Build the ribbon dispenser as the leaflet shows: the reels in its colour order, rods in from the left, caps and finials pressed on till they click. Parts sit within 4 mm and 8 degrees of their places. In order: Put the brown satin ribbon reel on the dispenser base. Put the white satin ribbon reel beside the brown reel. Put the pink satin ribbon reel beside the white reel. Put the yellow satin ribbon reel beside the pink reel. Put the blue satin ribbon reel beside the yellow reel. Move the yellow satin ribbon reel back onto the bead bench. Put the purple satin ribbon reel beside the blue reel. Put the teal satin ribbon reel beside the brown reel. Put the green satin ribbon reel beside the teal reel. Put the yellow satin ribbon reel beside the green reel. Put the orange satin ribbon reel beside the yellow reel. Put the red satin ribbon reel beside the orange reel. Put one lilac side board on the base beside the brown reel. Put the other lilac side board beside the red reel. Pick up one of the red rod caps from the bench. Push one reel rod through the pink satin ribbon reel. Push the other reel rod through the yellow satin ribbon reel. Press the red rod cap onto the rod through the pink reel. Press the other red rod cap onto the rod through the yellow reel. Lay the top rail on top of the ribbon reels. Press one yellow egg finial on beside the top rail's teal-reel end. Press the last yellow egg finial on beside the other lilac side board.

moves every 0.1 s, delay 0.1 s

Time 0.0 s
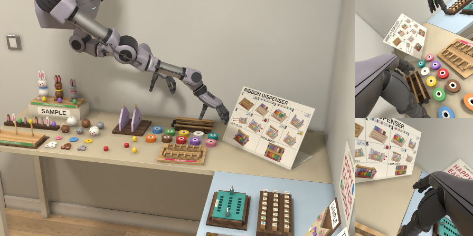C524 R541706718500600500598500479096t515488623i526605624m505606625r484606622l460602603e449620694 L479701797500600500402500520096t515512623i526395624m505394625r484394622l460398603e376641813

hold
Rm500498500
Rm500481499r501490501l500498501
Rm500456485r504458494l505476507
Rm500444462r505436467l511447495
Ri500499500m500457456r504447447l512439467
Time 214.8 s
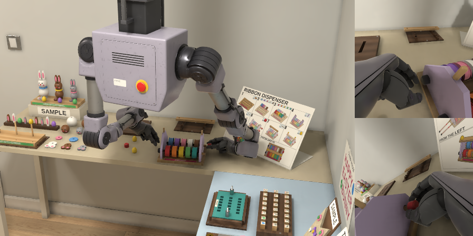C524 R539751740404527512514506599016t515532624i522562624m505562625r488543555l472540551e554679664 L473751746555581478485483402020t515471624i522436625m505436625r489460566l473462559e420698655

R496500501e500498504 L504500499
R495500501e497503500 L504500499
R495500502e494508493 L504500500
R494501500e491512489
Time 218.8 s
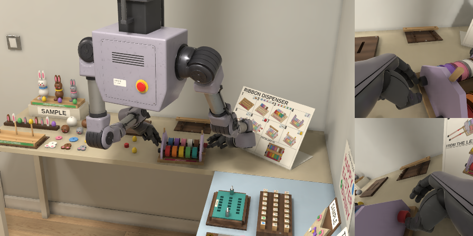C524 R540751747411544511514505599040t510518624i523572625m505573625r489540566l473538559e547684660 L475750746554581479486483402019t515471624i522437624m505436625r489460566l473462559e424698654

hold
Rt510508500 L507501497499500499500i500497502
R490500503t510506500 L507500496499499499500i500496502
Rt511504501m500500501
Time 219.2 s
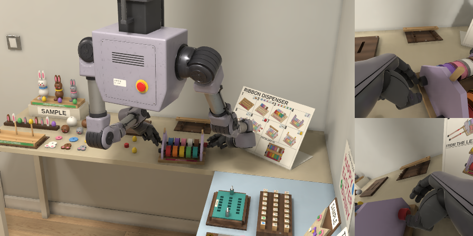C524 R540752747411545511514505599035t511523624i523572625m505573625r489540566l473538559e547684660 L475750746554582479487483402019t515471624i522437624m505436625r489460566l473462559e424698654

R490501502t511502501 Li500495502
R494501501t511499501 L504501500i500494502
R497500500t511497502 L502501501
R499500499t509496501 L499501502i501493501
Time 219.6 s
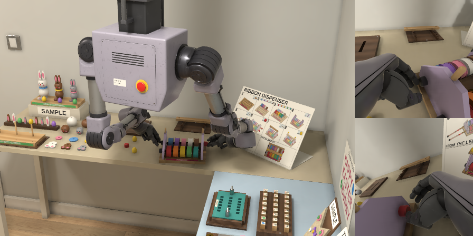C524 R540751747411544511515505599030t515528624i523572625m505573626r489540566l473538559e548684660 L475750745554581479488483402019t515471624i522438625m505436625r489460566l473462559e424698653

R501500499t507495501 L498500502
R502501499t504495501 L499500501500500499500
R503500498t502495501
R500499490500500500500t497497500 Li500499500
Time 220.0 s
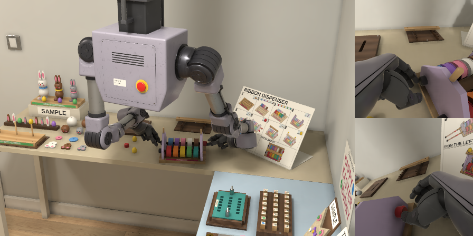C524 R541751747411544511515505599035t523523625i523572625m505573626r489540566l473538559e548684660 L474750746555581479488483402021t515471624i522433626m505436625r489460566l473462559e422698654

R496498481500499500500t493500499 Li500503499
R491499484t492501499 Li500504499
R489499495
R489499503
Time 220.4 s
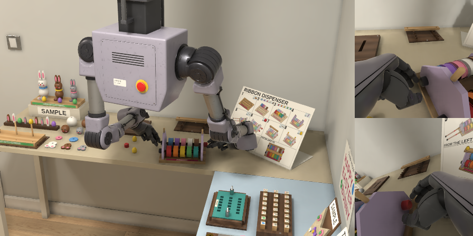C524 R540751741411544511514505599036t517521625i523572625m505573626r489540566l473538559e545689651 L474751745555581479487483402021t515471624i522434625m505436625r489460566l473462559e422698654

R491500502
hold
R498500500
Rm500499499
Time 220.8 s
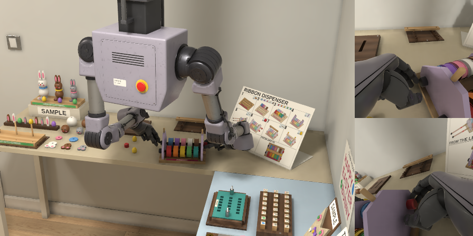C524 R536751742411544511514505599037t515522624i523572625m505574626r489540566l473538559e542690651 L474751746555581479488483402020t515471624i522435625m505436625r489460566l473462559e422698654

hold
Rm500498499 L500500500
hold
Rm500498500
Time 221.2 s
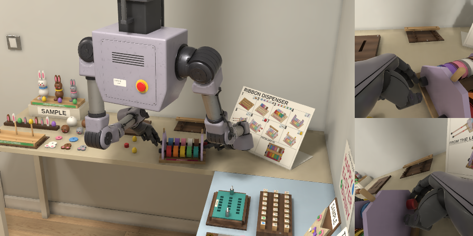C524 R536751742411543511514505599036t515522624i523572625m505573625r489540566l473538559e542690651 L474751746555581479488483402020t515471624i522435625m505436625r489460566l473462559e422698654

R499500499
hold
Rt500499500
hold
Rm500498500 Li500501500
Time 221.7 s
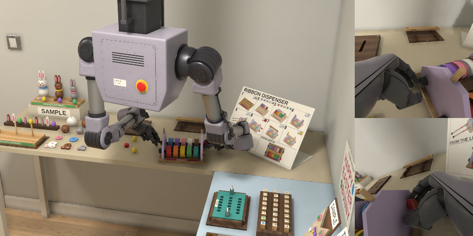C524 R536751742411544511514505599036t515522624i523572625m505573625r489540566l473538559e542690650 L474751746555581479488483402020t515471624i522435625m505436625r489460566l473462559e422698654

Rt500504500i500498500m500499500
Rt500505500i500496500 Li500501501
hold
Rt500505500i500501500
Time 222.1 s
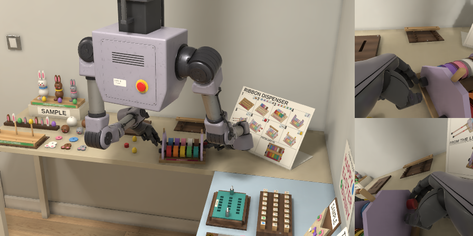C524 R536751742411543511514505599033t515525624i523571625m505573626r489540566l473538559e542690650 L474750746555581479488483402020t515471624i522436626m505436625r489460566l473462559e422698654

Rt500504500i500502500m500499500 Li500499500
Rt500504500
Rt500504500
Rt500504500m500499499
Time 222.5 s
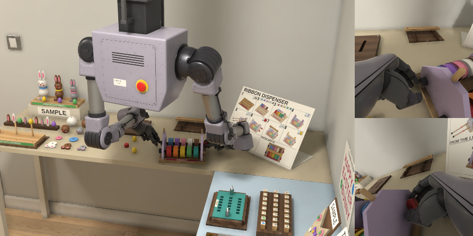C524 R536751742411543511514505599029t515529624i523573625m505574626r489540566l473538559e542690650 L474750746555581479488483402020t515471624i522436626m505436625r489460566l473462559e422698654

Rt500504500
Rt500504500
Rt500504500 Li500499499
Rt500504500m500499500
